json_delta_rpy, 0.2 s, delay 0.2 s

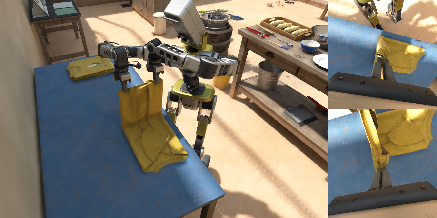R 379 -266 1094, 0 0 -100, 67 74 0, 4. L 247 -145 1094, 0 0 -100, 68 74 0, 8. Base. Camera 1213 278 1795, -71 -28 -65, -36 93 0

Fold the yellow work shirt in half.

{"right": {"position": {"x": 11.7, "y": 11.7, "z": -6.9}, "grip": 0.00}, "left": {"position": {"x": 11.0, "y": 11.8, "z": -7.3}, "grip": 0.06}}
